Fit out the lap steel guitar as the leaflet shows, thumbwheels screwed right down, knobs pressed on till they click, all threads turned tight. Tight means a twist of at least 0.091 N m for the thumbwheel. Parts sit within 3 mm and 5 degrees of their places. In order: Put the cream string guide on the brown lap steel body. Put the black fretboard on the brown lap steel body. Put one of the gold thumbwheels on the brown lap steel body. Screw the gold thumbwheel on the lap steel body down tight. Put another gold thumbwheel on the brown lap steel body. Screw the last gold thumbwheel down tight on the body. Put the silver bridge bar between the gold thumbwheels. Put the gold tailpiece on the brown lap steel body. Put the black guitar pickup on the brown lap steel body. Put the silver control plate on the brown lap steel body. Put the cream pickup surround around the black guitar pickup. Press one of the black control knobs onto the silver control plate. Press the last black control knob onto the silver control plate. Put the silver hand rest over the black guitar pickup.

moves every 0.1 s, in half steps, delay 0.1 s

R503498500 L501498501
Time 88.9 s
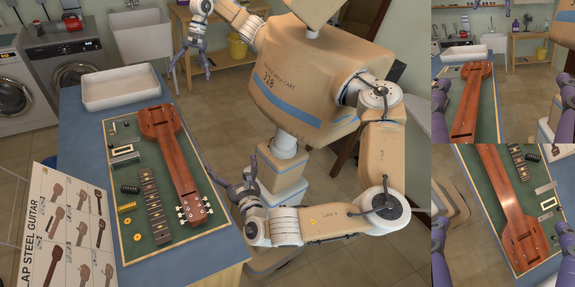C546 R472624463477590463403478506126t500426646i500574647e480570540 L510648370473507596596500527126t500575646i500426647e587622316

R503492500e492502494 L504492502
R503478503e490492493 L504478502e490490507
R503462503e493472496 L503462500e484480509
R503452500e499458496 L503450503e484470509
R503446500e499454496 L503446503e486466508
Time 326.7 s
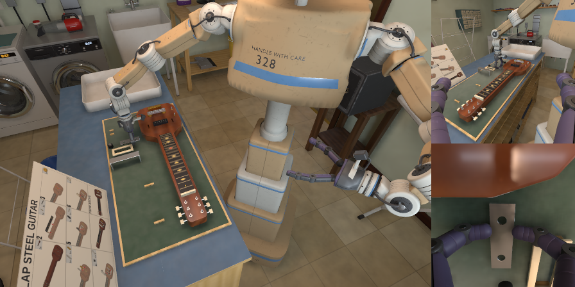C546 R394720468500600500535500407022t500479631i500517631e434617484 L559630361420507559560499580126t500575646i500426647e646609365

Rt500505498i500492496
R504496502t500505498
Rt500506498i500491496
R504498502
hold
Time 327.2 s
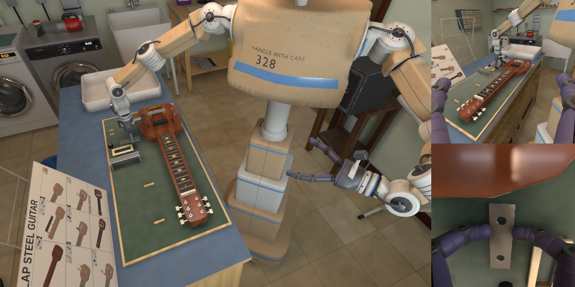C546 R394720468500600500535500407022t500479630i500517631e434617484 L559630361420507559560500580126t500575646i500426647e646608365

hold
hold
R504490502
R504478502
R504456502
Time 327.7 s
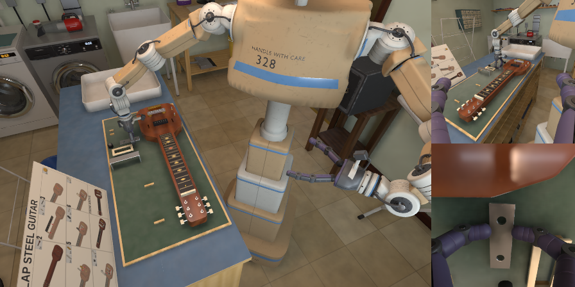C546 R394719468500600500536500407022t500479630i500517631e433616486 L559630361420507559560499580126t500575646i500426647e646609365

R506434503500502500500
R507414504500504500500
R511406509499508499500
R519416518499520499500
R532436525499532499500
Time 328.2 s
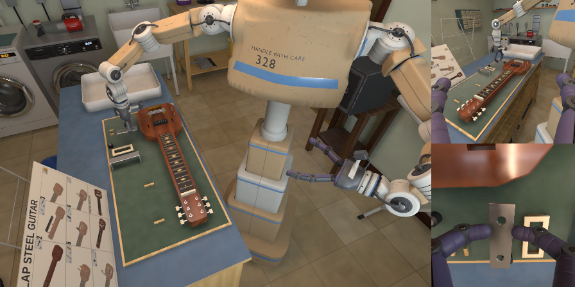C546 R395699470499600500528500404022t500479630i500517631e429600501 L559630361420507559560500580126t500575646i500426647e646608365

R541456533500538500500
R546476534499538499500
R548488534500538497500
R546494534500538497500
R543494534499538499500
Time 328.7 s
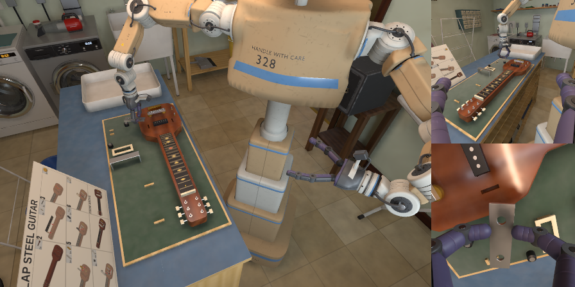C546 R406693478500600501493501400022t500479630i500517631e428580505 L559630361420507559560499580126t500575646i500426647e646608365

R541494533497538500500
R541496533500538500500
R540496531500538500500
R539496530499536499500
R537496528499536499500
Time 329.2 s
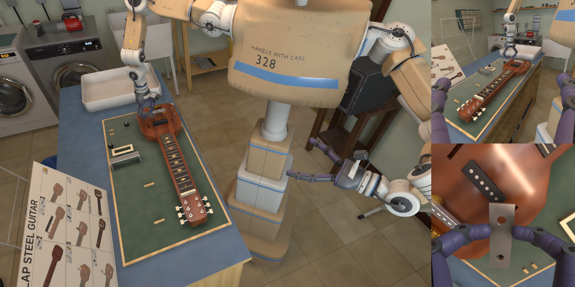C546 R416693486500600500460500408022t500479631i500517631e429571505 L559630361420507559560500580126t500575646i500426647e646608365

R539498530500538500500
R539496530500538500500
R541496533500538500500
R541496533500536500500
R543498534500536500500
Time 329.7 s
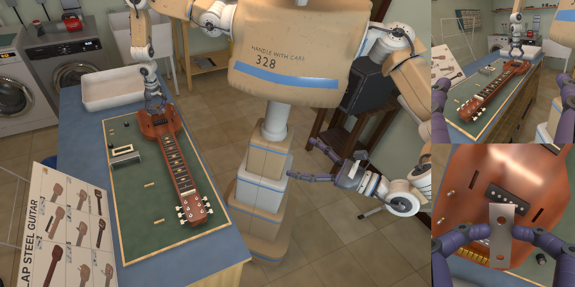C546 R426693494500600500431500428022t500479631i500517631e430568505 L559630361420507559560500580126t500575646i500426647e646608365

R544498535500538500500
R547498536500538500500
R550502539500536500500
R550516539500534500500
R543530534500528500500
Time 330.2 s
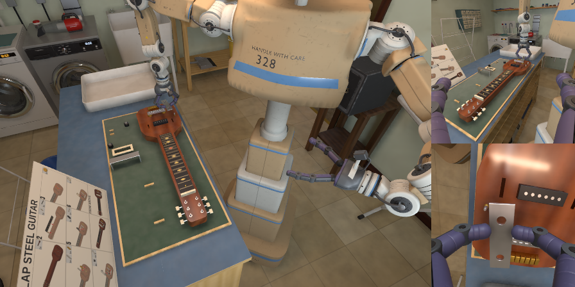C546 R438695503500600500411500455022t500479631i500517631e430569507 L559630361420507559560500580126t500575646i500426647e646608365

R529538522500516500500
R514536509
R506522503t500507496i500492497
hold
hold
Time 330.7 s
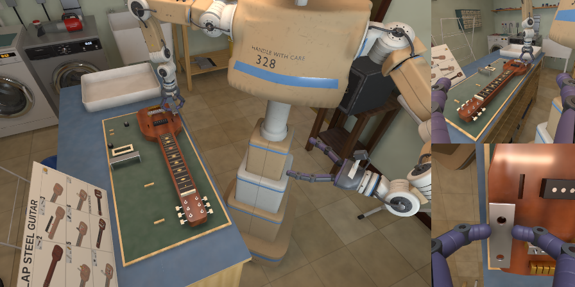C546 R441703506500600500408500462021t500479630i500517631e430577509 L559630361420507559560499580126t500575646i500426647e646608365

hold
hold
R503498503
R501502504
R501506501
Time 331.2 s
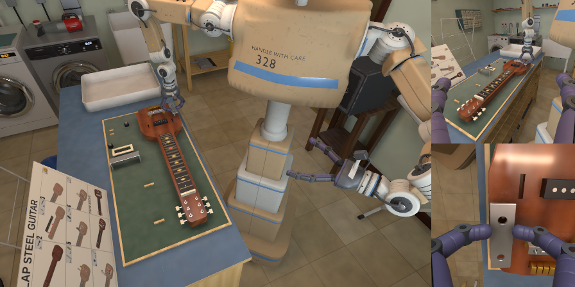C546 R441703507500600500408500462021t500479630i500518632e430577509 L559630361420507559560500580126t500575646i500426647e646608365

R501506501
R501506501t500505498i500490495
R501508501
R503508500
R504508502
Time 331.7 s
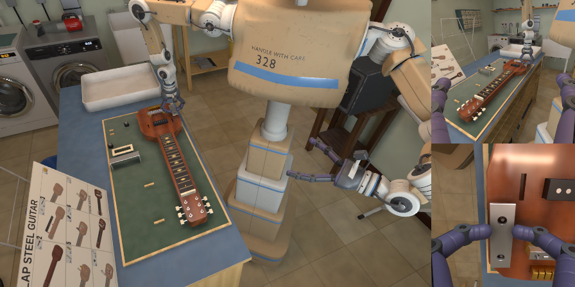C546 R441706506501600500408500462021t500479630i500517632e430580509 L559630361420507559560500580126t500575646i500426647e646608365

R503508503
R501508501
R503508500
R503506500
R501506501
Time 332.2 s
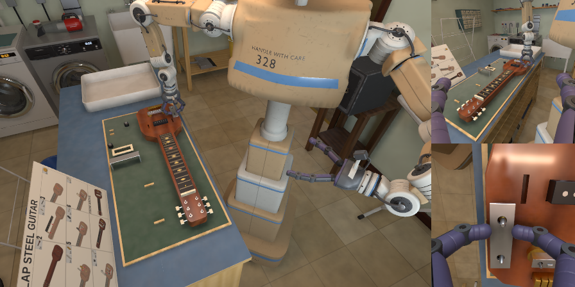C546 R441708506500600500408500461021t500479630i500517631e430583510 L559630361420507559560499580126t500575646i500426647e646608365

R504506502
hold
R503496500
hold
R504498502
hold
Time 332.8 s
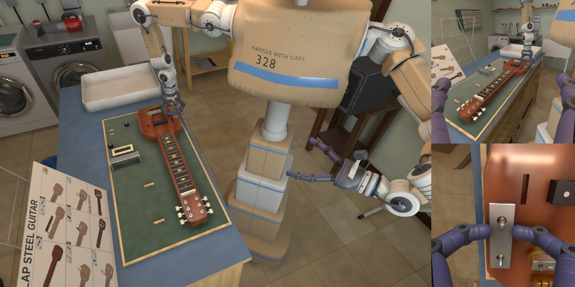C546 R441709506500600500408500461021t500479630i500517631e430584510 L559630361420507559560499580126t500575646i500426647e646608365

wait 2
Rt500504498i500494497
Rt500501499i500498499
Rt500499500i500501500
Rt500496500i500503500
Rt500494500i500507500
Rt500494500i500511500
Ri500508500
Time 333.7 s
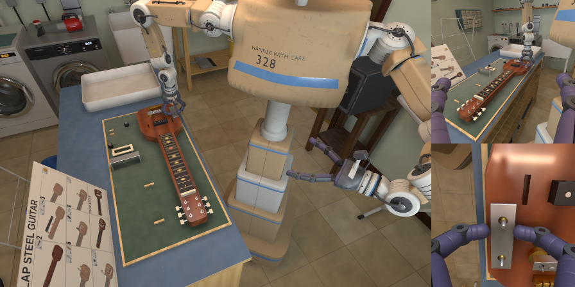C546 R442709507500600500408500462031t500474630i500522631e430584510 L559630361420507559560500580126t500575646i500426647e646608365

Rt500499500i500504500
hold
hold
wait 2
R501478501
R501458501
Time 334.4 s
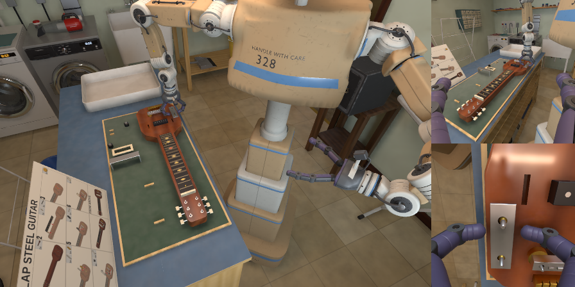C546 R441709506500600500408500462038t500472630i500527631e430582510 L559630361420507559560500580126t500575646i500426647e646608365

R501442501
R503438500
R503438500
R503448503
R503470503
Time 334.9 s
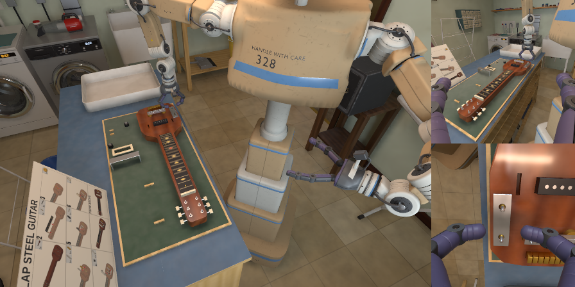C546 R441694506500600500408500462038t500472630i500527631e430568507 L559630361420507559560500580126t500575646i500426647e646608365

R501488501
hold
hold
hold
hold
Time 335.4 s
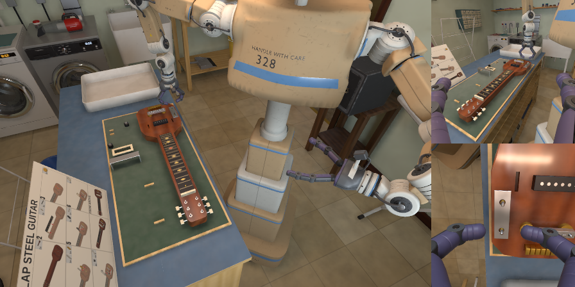C546 R441692507500600500408500462038t500472630i500527631e430566506 L559630361420507559560500580126t500575646i500426647e646608365

R504498502
hold
R503498500
R503498500
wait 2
B503503495
B510511481
B520522463
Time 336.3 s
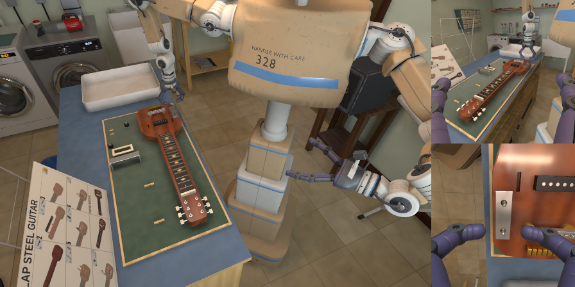C546 R443693508501600500407500464038t500472630i500527631e433567507 L557629360421507561561500579126t500575646i500426647e645608361

B527529451
B530530448
B525525456
B516517471
hold
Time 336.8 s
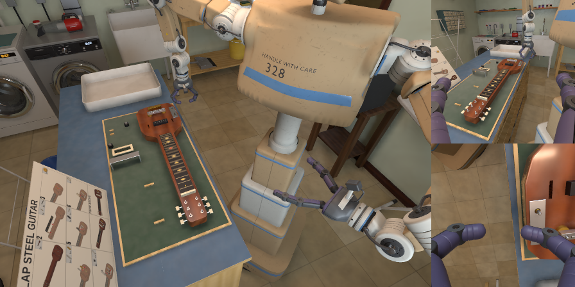C546 R459692507500600500402500479038t500472630i500527631e448567511 L549630343432506573573499568126t500575646i500426647e635608333

hold
hold
hold
hold
hold
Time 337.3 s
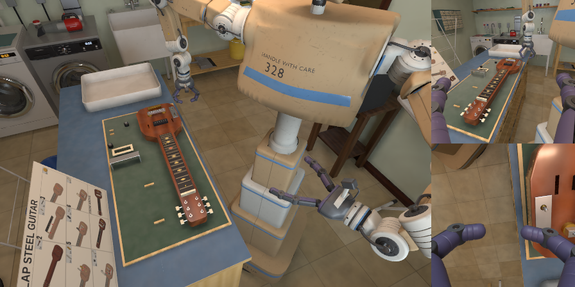C546 R459692509500600500402500479038t500472630i500527631e448567511 L548630345432507573573500568126t500575646i500426647e635608332

hold
hold
hold
Rt500496505i500504504
Rt500484513i500518513
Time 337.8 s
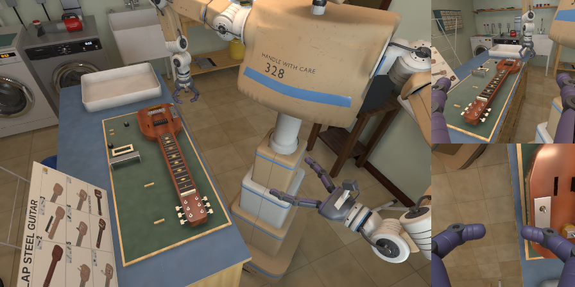C546 R459692509500600500402500479040t500471631i500528632e448567511 L548630345432507573573500568126t500575646i500426647e635608332

Rt500470516i500534516
Rt500464510i500538510
Rt500473503i500524503
Rt500483499i500514499
hold
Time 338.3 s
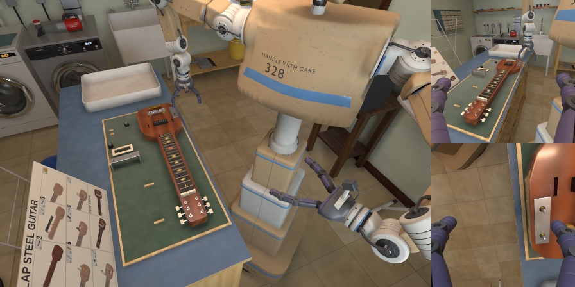C546 R459692508500600500402500479125t500429647i500571647e448567511 L548630344432507573573500568126t500575646i500426647e635608332

hold
R503464500
R503434500
R503430500
R504446502
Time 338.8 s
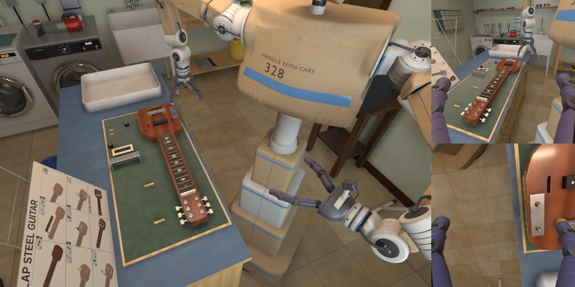C546 R459682508500600500402500479126t500425646i500574646e450557508 L548630344432507573573499568126t500575646i500426647e635608332

R503466500
hold
hold
R503498503
hold
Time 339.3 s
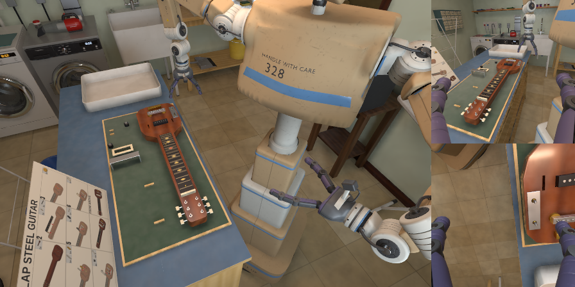C546 R459678508500600500402500479126t500425646i500574646e451552506 L548630344432507573573500568126t500575646i500426647e635608332

R500500497499498501500
R495506486497494503500
R490514471496488504500
R482522454491482505500
R473530435487478509500
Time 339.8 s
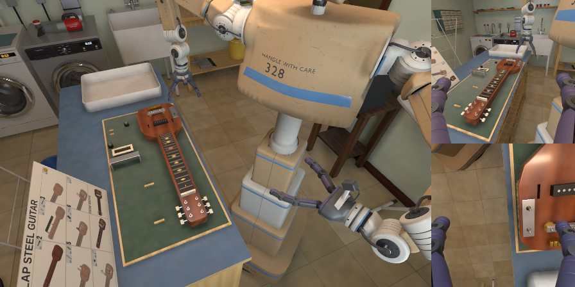C546 R456682502498600496404497471126t500425646i500574646e450556507 L548630344432507573573500568126t500575646i500426647e635608332

R465534415484474515500
R456532394482470519500
R448528374481468523500
R439518355478468529500
R432502342475470535500
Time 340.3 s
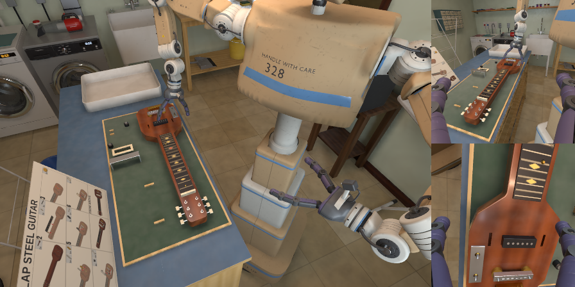C546 R443690471484596477418474449126t500425646i500574646e448571511 L548630344432507573573499568126t500575646i500426647e635608332

R425484332473474539500
R417462326472478543500
R409438336474486546500e500590489
R401414349476496547500e506594486
R394396377480506546500e513598482
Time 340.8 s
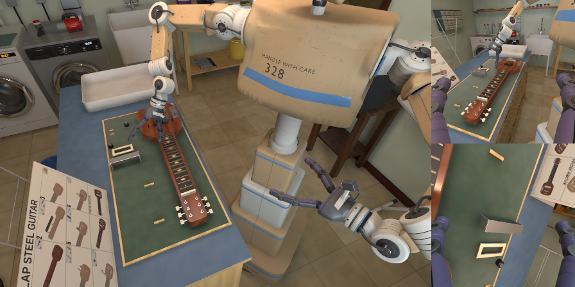C546 R419678426456576452445435447126t500425646i500574646e447594509 L548630344432507573573499568126t500575646i500426647e635609332

R387380406481516545500e518600475
R387382447486524538500e524598470
R389390486491530528500e528598463
R394408525495536518500e534594457
R410436559497542508500e537588452
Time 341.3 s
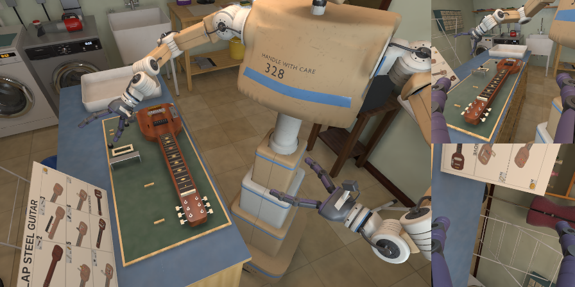C546 R387649414427554458458416465126t500425646i500574646e454619501 L548630344432507573573499568126t500575646i500426647e635609332

R428464581497544497500e540580449
R446488592489546485500e544576442
R467508588474546478500e545564439
R483524579458550473500e546556438
R496534569443558468500e549550432
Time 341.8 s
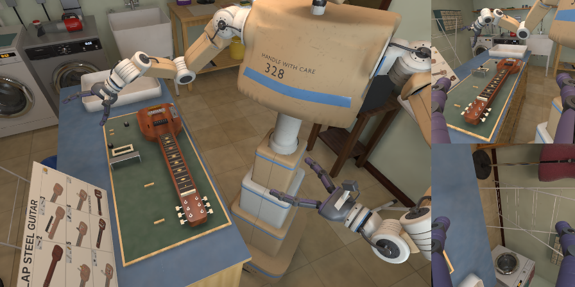C546 R374649436424561479437422502126t500425646i500574646e467639485 L548630344432507573573500568126t500575646i500426647e635609332

R508542555435560468500e548540434
R518550546430562469500e547532437
R527556538433562469500e547526442
R531560531440558471500e544518448
R536560524447552473500e540514455
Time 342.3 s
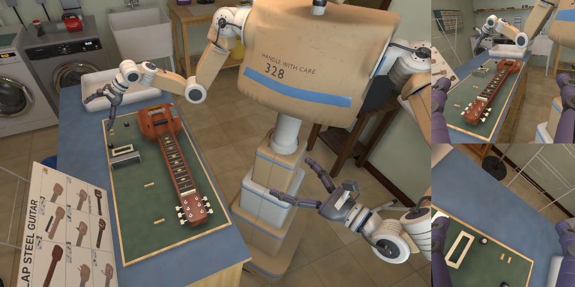C546 R379664447433570477440466572126t500425646i500574646e480647467 L548630344432507573573500568126t500575646i500426647e635609332

R535554517458542476500e534510466
R535546511467534479500
R529536508477526484500
R521524505486518488500
R511512503493508493500
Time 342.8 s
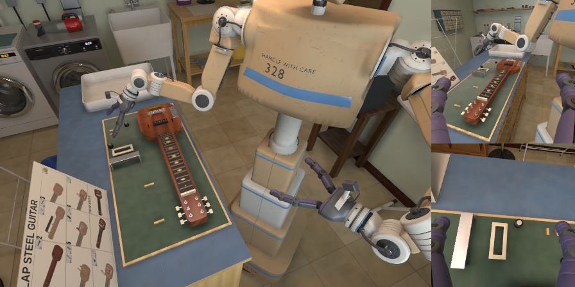C546 R386676449439575475460498592126t500425646i500574646e487649459 L548630344432507573573500568126t500575646i500426647e635609332

hold
hold
hold
R503496503
R503498503t500503500i500496500
R503526503t500512500i500488500
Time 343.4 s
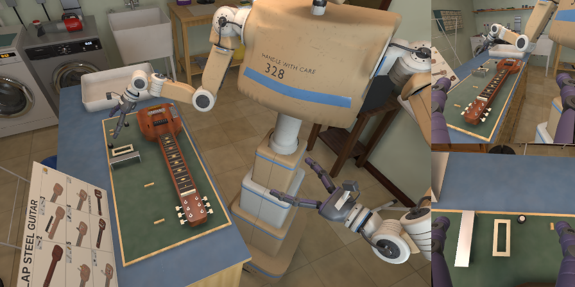C546 R387677449440576474461500592126t500426646i500574646e487649458 L548630344432507573573500568126t500575646i500426647e635609332

R503562503499502501500t500512500i500488500
R501582504t500510500i500489500
R501588504t500507500i500489500
R503578503t500505500i500489500
R503566503t500505500i500489500
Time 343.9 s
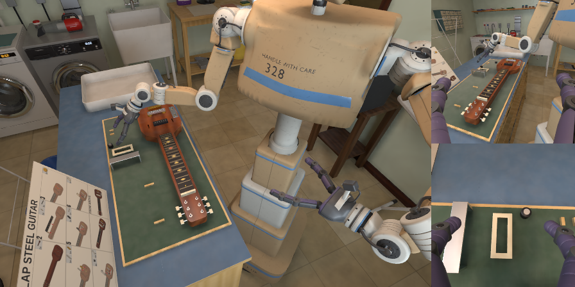C546 R387696450440576474462501592098t500442646i500556647e490651463 L548630344432507573573500568126t500575646i500426647e635609332

R503540503501500501500t500506500i500489500
Rt500507500i500489500
Rt500508500i500489500
Rt500508500i500495500
Rt500508500i500495500
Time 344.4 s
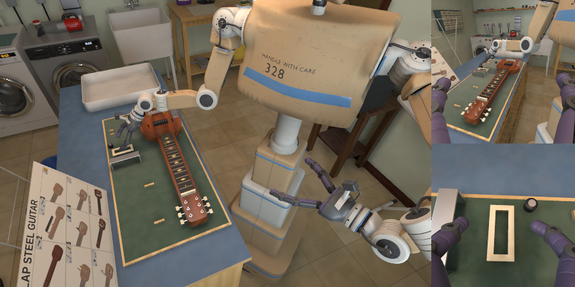C546 R387703450439575475461500592071t500452646i500540647e490651464 L548630344432507573573500568126t500575646i500426647e635609332

Rt500508500
Rt500503500i500499500
Rt500505499i500487498
R503508500i500499500
R503530500t500509499i500490498
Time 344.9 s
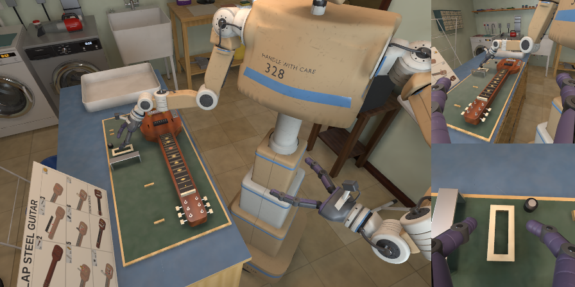C546 R387703450439575475462500592054t500461646i500532646e490651464 L548630344432507573573500568126t500575646i500426647e635609332

R503544500t500501500i500506500
R501544501
R501536501i500507501
R503528500
R503516500
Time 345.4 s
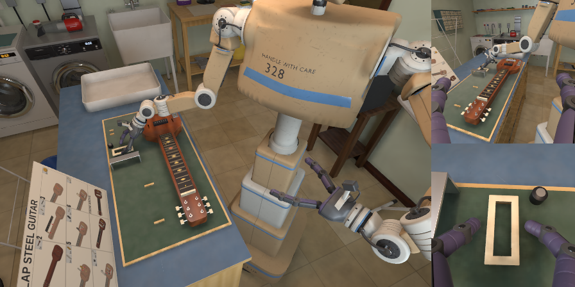C546 R387714449439575475461500592056t500463646i500536646e488650466 L548630344432507573573500568126t500575646i500426647e635609332

hold
hold
Rt500505500i500495500
hold
Ri500495500
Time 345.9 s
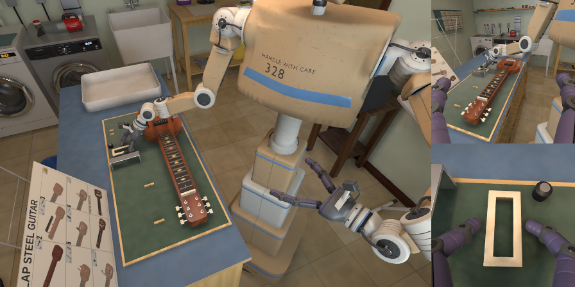C546 R387716449439575475462500592050t500467646i500534647e487650466 L548630344432507573573500568126t500575646i500426647e635609332

Rt500504500i500495500
Rt500504500i500495500
Rt500504500i500495500
Rt500504500i500495500
Rt500506499i500490498
Rt500519494i500471489
Rt500531487i500456477
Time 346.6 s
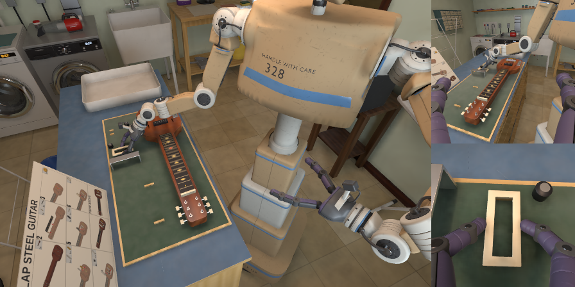C546 R387716449439575475462500592040t500472646i500528647e487650466 L548630344432507573573500568126t500575646i500426647e635609332

Rt500534484i500454474
Rt500535484i500454474
Ri500454475
R504504502i500461478
Rt500514494i500479490
